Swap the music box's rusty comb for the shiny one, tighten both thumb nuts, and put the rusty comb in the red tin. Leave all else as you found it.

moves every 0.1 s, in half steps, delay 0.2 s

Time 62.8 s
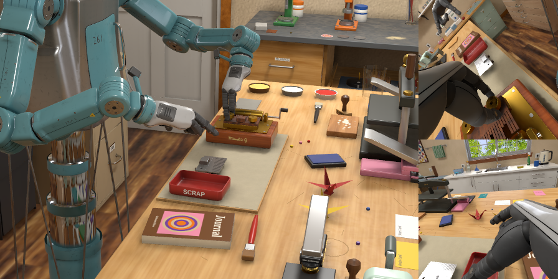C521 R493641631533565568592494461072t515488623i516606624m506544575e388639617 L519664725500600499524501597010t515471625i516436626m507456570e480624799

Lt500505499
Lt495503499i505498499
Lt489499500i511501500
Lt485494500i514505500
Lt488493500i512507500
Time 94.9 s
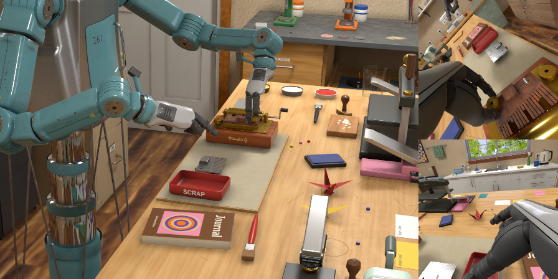C521 R494641631533565568592494461072t515488623i516606624m506544575e388639617 L535664721500600500524500597009t512471625i518437626m507456572e488618786

Lt502503500i498498500
Lt501506500i498495500
Lt499505500i500496500
Lt493502500i506498500
Lt487497500i513503500
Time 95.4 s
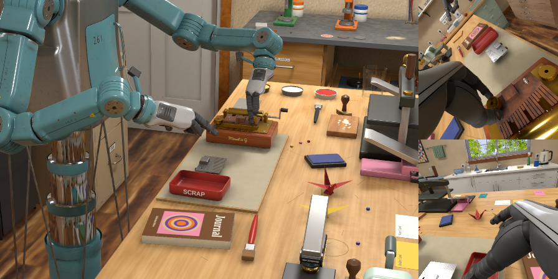C521 R493641631533565568592494461072t515488623i516606624m506544575e388639617 L535664721500600500524500597016t516476625i515432626m507456572e488618786

Lt484493499i515507499
Lt489492499i510508499
Lt497491500i502508499
Lt506489499i496510498
Lt509488499i493512497
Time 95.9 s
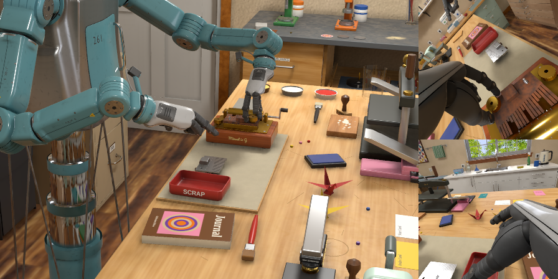C521 R493641631533565568592494461072t515488623i516606624m506544575e388639617 L535664721500600500524500597005t499468624i531440625m507456572e488618786

Lt510494500i495508498
Lt510495500i495508498
Lt511494499i495507497
Lt511493498i494508496
Lt511493497i493508496
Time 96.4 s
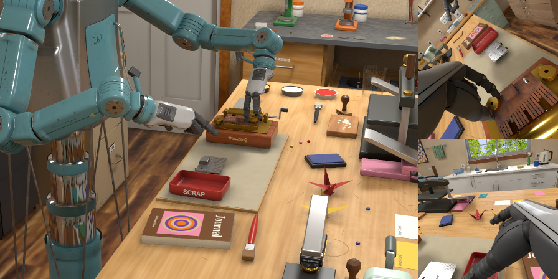C521 R493641631533565568592494461072t515488623i516606624m506544575e388639617 L535664721500600500524500597003t504467625i527441626m507456572e488618786

Lt512492497i493509496
Lt511490497i493510497
Lt510489497
Li498511497
Lt503501500i498499500
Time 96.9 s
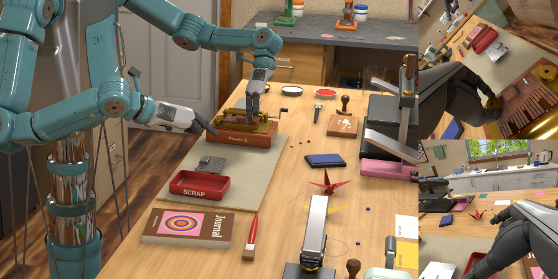C521 R493641631533565568592494461072t515488623i516606624m506544575e388639617 L535664721500600500524500597010t513471625i516436626m507456572e488618786

Lt502505500i499496500
Li499495499
Lt496503499i504497499
Lt488499500i510500500
Lt484495499i515505500
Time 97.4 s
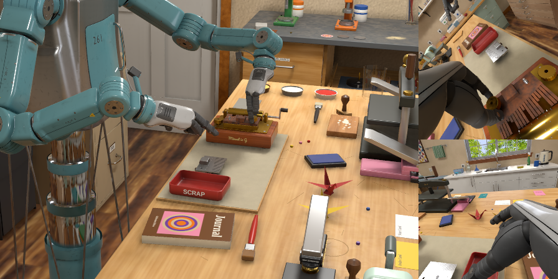C521 R493641631533565568592494461072t515488623i516606624m506544575e388639617 L535664721500600500524500597016t516476625i516432625m507456572e488618786

Lt486492500i513508500
Lt494491500i506509500
Lt503490500i498510499
Lt509488499i493512497
Lt511493499
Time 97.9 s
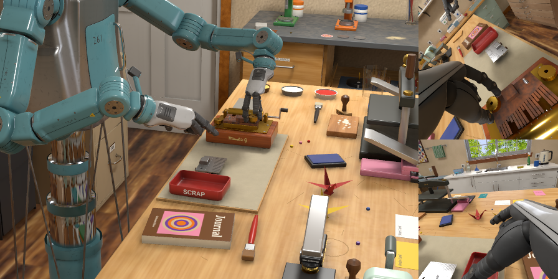C521 R493641631533565568592494461072t515488623i516606624m506544575e388639617 L535664721500600500524500597002t500466625i530442626m507456572e488618786

Li495508497
Lt510494499i495507497
Lt510494499i494507497
Lt511493498i493508496
Lt511492497i493508496
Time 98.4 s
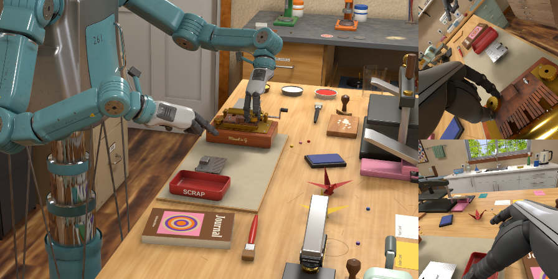C521 R493641631533565568592494461072t515488623i516606624m506544575e388639617 L535664721500600500524500597004t504467625i526440626m507456572e488618786

Lt512491497i494509496
Lt511490497i495510497
hold
Lt504501500i497499500
Lt502503500i498497500
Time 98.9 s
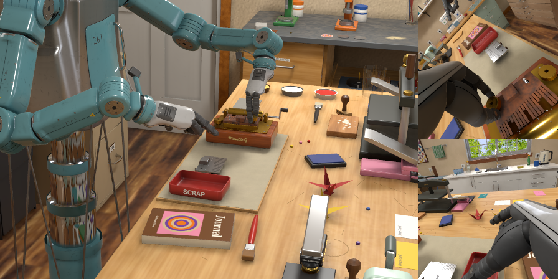C521 R494641631533565568592494461072t515488623i516606624m506544575e388639617 L535664721500600500524500597010t514471625i516436626m507456572e488618786

Lt502505500i499496500
Lt498504500i501497500
Lt491501500i507499500
Lt485496500i513503500
Lt485492500i515507500
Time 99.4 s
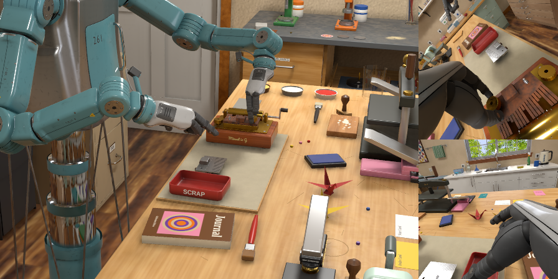C521 R493641631533565568592494461072t515488623i516606624m506544575e388639617 L535664721500600500524500597017t513476625i517432626m507456572e488618786

Lt491492499i509508499
Lt500490499i501509498
Lt507489499i494511497
Lt509489499i493512497
Lt510494500i495508498
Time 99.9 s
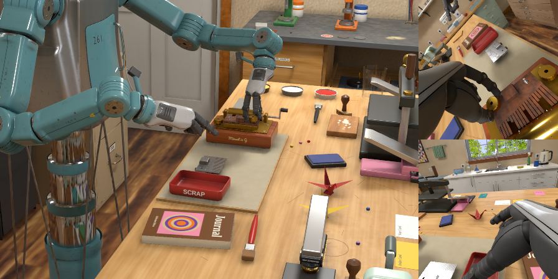C521 R493641631533565568592494461072t515488623i516606624m506544575e388639617 L535664721500600500524500597001t501465624i529442625m507456572e488618786

Lt510494499
Lt511494499i495507497
Lt511493498i494507497
Lt512493497i493508496
Lt512492497i493509496
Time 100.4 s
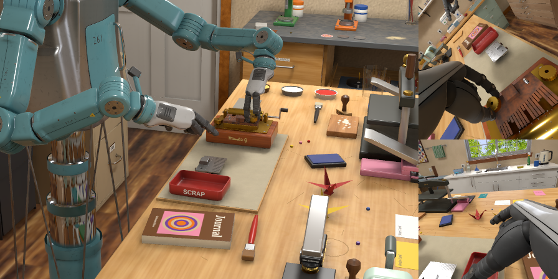C521 R493641631533565568592494461072t515488623i516606624m506544575e388639617 L535664721500600500524500597005t505468625i526440626m507456572e488618786

Lt511490497i493510497
Lt510489497
Li498511497
Lt503502500i499498500
Lt501505500i499495500
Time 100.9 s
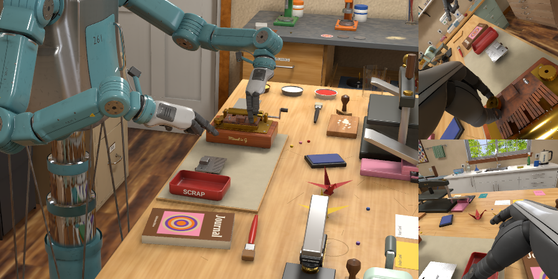C521 R493641631533565568592494461072t515488623i516606624m506544575e388639617 L535664721500600500524500597010t515471625i515436626m507456572e488618786

Lt500505500
Lt494503500i505498500
Lt487498500i511502500
Lt484494499i515506499
Lt488491499i512508499
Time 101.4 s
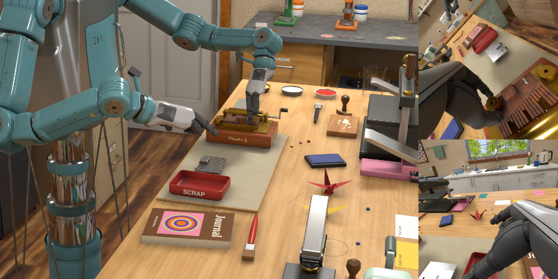C521 R493641631533565568592494461072t515488623i516606624m506544575e388639617 L535664721500600500524500597016t510476625i520432626m507456572e488618786

Lt496491500i504508499
Lt505489500i497510499
Lt509488499i493512497
Lt510493500i494509498
Lt510494499i495508497
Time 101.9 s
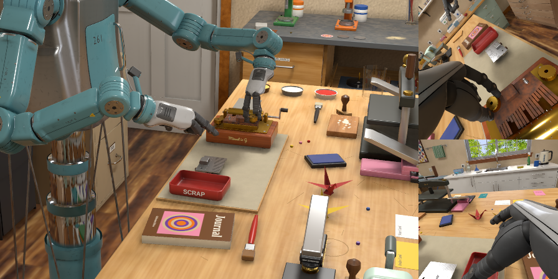C521 R493641631533565568592494461072t515488623i516606624m506544575e388639617 L535664721500600500524500597000t501465624i529443626m507456572e488618786

Lt510494499i495508497
Lt510494498i494508496
Lt511493497i493508496
Lt512492497i493508496
Lt512490497i494509496
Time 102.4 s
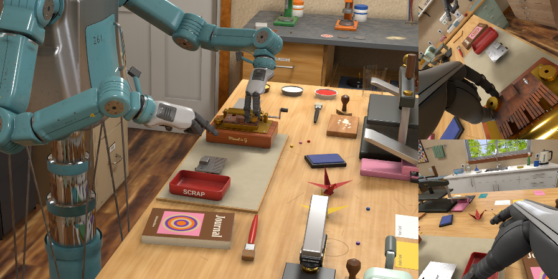C521 R493641631533565568592494461072t515488623i516606624m506544575e388639617 L535664721500600500524500597006t506469624i524439626m507456572e488618786

Lt510489497i495510497
Lt508488497
Lt504501500i498499500
Lt502504500i499497500
Lt501505500i499496500
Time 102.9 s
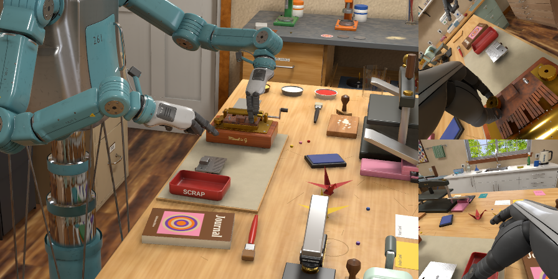C521 R494641631533565568592494461072t515488623i516606624m506544575e388639617 L535664721500600500524500597010t515472625i515436626m507456572e488618786

Lt497504500i503497500
Lt490500500i509500500
Lt484495500i514504500
Lt485492500i514507500
Lt492491499i507508499
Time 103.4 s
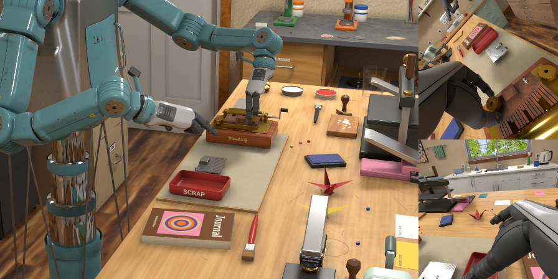C521 R493641631533565568592494461072t515488623i516606624m506544575e388639617 L535664721500600500524500597015t507475625i524433626m507456572e488618786

Lt502490499i499510498
Lt509488499i494512497
Lt509490499i493511497
Lt510494500i495508498
Lt510495499i495507497
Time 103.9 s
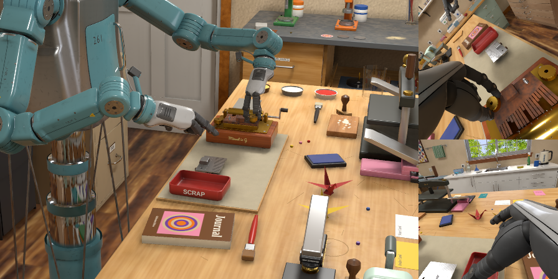C521 R493641631533565568592494461072t515488623i516606624m506544575e388639617 L535664721500600500524500597000t501465624i529443626m507456572e488618786

Lt511494499i494507497
Lt511493498i493508497
Lt511492497i493508496
Lt512491496i494509496
Lt511490496i495510496
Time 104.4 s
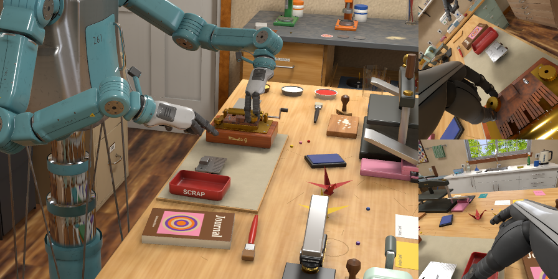C521 R493641631533565568592494461072t515488623i516606624m506544575e388639617 L535664721500600500524500597007t507470625i522438626m507456572e488618786

Lt510489497
hold
Lt502502500i498497500
Lt501505500i498495500
Lt500505500i500495500
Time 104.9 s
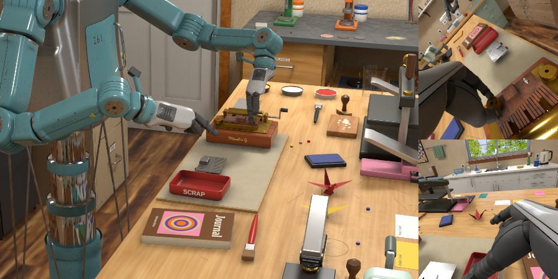C521 R494641631533565568592494461072t515488623i516606624m506544575e388639617 L535664721500600500524500597011t515472624i516436626m507456572e488618786

Lt493502500i506498500
Lt487497500i513503500
Lt484493500i515507500
Lt489492500i510508500
Lt498491499i502509499
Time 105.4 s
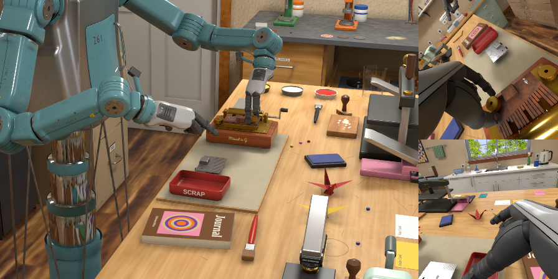C521 R493641631533565568592494461072t515488623i516606624m506544575e388639617 L535664721500600500524500597013t504473625i527435626m507456572e488618786

Lt506489499i495511498
Lt509488499i493512497
Lt510494500i495508498
Li495507497
Lt510494499i494507497
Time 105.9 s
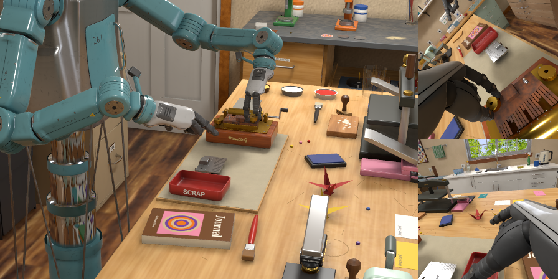C521 R493641631533565568592494461072t515488623i516606624m506544575e388639617 L535664721500600500524500597001t502465625i528443626m507456572e488618786

Lt511493498i494508496
Lt511493497i493508496
Lt512491497i494509496
Lt511490497i494510497
Lt510489497i496511497
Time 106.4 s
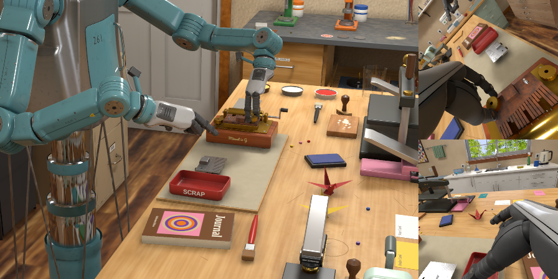C521 R493641631533565568592494461072t515488623i516606624m506544575e388639617 L535664721500600500524500597008t509470625i521438626m507456572e488618786

hold
Lt503501500i498499500
Lt502505500i499496500
Lt501505499i499495499
Lt496503499i503497499
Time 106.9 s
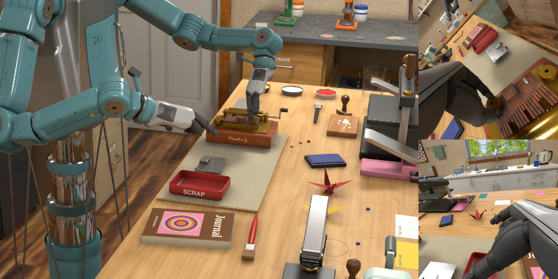C521 R493641631533565568592494461072t515488623i516606624m506544575e388639617 L535664721500600500524500597013t516473625i515434626m507456572e488618786

Lt489499500i510501500
Lt484495500i515505500
Lt485492500i513508500
Lt494491500i506508500
Lt503489500i497510499
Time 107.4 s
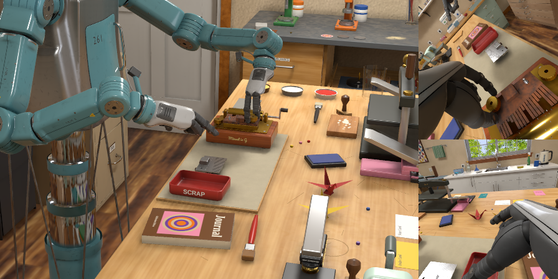C521 R493641631533565568592494461072t515488623i516606624m506544575e388639617 L535664721500600500524500597011t501472625i530436626m507456572e488618786

Lt509488499i493512497
Lt511493499
Li495508497
Lt510495499i494508497
Lt510494499i494507497
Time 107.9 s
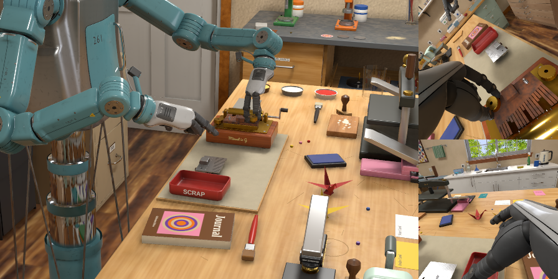C521 R494641631533565568592494461072t515488623i516606624m506544575e388639617 L535664721500600500524500597002t503466624i528442626m507456572e488618786

Lt511493498i494508496
Lt512492497i494508496
Lt512491497i494509496
Li494510497
Lt509489497
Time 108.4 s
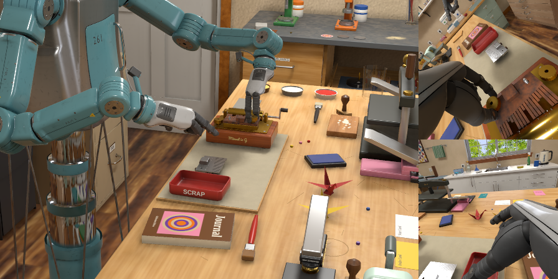C521 R494641631533565568592494461072t515488623i516606624m506544575e388639617 L535664721500600500524500597009t510470624i520437626m507456572e488618786

Lt504489497
Lt502494498i500506498
Lt502502499i500498499
Lt502505500i499495500
hold
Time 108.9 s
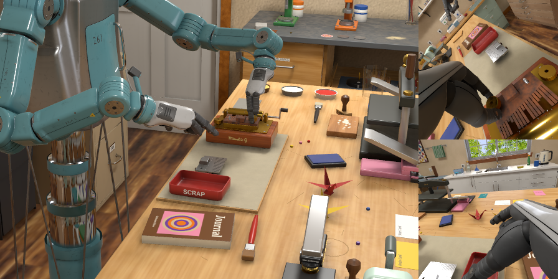C521 R494641631533565568592494461072t515488623i516606624m506544575e388639617 L535664721500600500524500597011t515472624i515435626m507456572e488619786

Lt500503500
Lt499502500i501499500
hold
Lt500499500i499500500
Lt500499500i500499499m499500501
Lt499499500m499500502
Lt499499500i500503500
Lt500495500i500504500
